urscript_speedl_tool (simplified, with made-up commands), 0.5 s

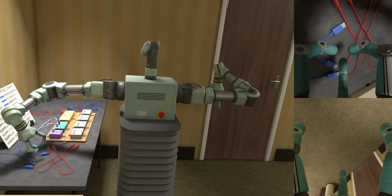R 489 445 1529, 0 100 0, -9 0 100, 142, tips 0 -82 147, 71 41 147, -71 41 147. L -544 655 1159, 40 88 26, 74 -48 47, 24, tips 0 20 132, 17 -10 133, -17 -10 133. Base. Camera 719, 2 27 96, 100 -7 0

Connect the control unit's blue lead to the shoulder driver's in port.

right: speedl(in_tool([0.000, 0.000, 0.000, 0.00, 0.00, 0.00]), a=5)
right: rq_move(0)
right: set_thumb([0.000, 0.000, 0.000])
right: set_index([0.000, 0.000, 0.000])
right: set_middle([0.000, 0.000, 0.000])
left: speedl(in_tool([0.052, -0.016, 0.087, 0.03, -0.02, 0.05]), a=5)
left: rq_move(213)
left: set_thumb([0.000, 0.000, 0.000])
left: set_index([0.000, 0.000, 0.000])
left: set_middle([0.000, 0.000, 0.000])
set_base([0.000, 0.000, 0.000])
